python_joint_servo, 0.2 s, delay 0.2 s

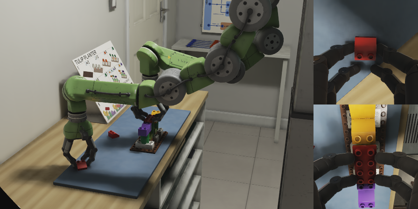R joints -29 -13 54 69 122 142 -27, 430 -14 102, 0 -4 -100, -100 0 0, 26, tips 18 -22 130, 18 20 130, -18 20 130, -18 -21 130. L joints 5 23 25 43 145 110 0, 600 241 31, 0 0 -100, 77 64 0, 28, tips 18 21 148, 18 -23 148, -18 -16 147, -18 16 147. Torso joints 732. Base. Camera -14 1462 724, 26 -90 -34, -96 -28 1
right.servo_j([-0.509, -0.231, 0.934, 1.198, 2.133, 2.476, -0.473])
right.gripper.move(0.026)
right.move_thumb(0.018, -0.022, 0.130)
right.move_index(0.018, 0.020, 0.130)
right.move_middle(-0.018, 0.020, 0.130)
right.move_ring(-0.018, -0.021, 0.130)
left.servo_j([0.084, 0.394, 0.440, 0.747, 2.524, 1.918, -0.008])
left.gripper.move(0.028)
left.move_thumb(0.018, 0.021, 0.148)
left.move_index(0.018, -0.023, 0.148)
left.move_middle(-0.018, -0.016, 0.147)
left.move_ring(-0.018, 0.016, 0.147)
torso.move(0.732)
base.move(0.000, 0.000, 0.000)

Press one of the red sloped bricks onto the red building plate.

right.servo_j([-0.492, -0.236, 0.909, 1.227, 2.184, 2.448, -0.459])
right.gripper.move(0.011)
right.move_thumb(0.018, -0.019, 0.129)
right.move_index(0.018, 0.013, 0.127)
right.move_middle(-0.018, 0.011, 0.125)
right.move_ring(-0.018, -0.010, 0.125)
left.servo_j([0.083, 0.379, 0.465, 0.759, 2.508, 1.952, -0.023])
left.gripper.move(0.011)
left.move_thumb(0.018, -0.001, 0.137)
left.move_index(0.018, 0.011, 0.132)
left.move_middle(-0.018, 0.009, 0.133)
left.move_ring(-0.018, -0.009, 0.133)
